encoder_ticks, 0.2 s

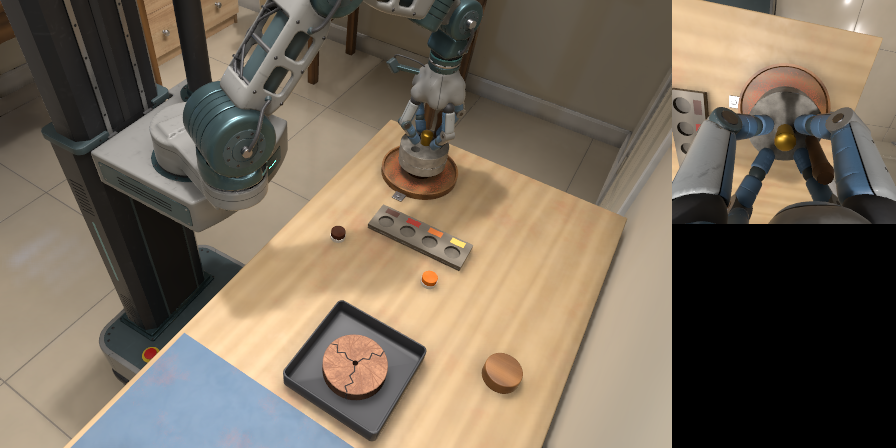R joints 21 -84 31 90 0 59 11, 412 325 112, 0 1 -100, 61 79 1, 41, tips 0 -29 157, 30 0 158, 0 30 158, -30 0 157. Torso joints 571. Base. Camera 672 -549 791, -32 60 -74, 86 51 5
2287,1096,2399,3070,2043,2718,2168,41,0,-29,157,30,0,158,0,30,158,-30,0,157,571,0,0,2048

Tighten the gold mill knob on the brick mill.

2280,1099,2400,3069,2045,2726,1845,40,0,-29,157,31,0,157,0,29,157,-30,0,157,571,0,0,2048
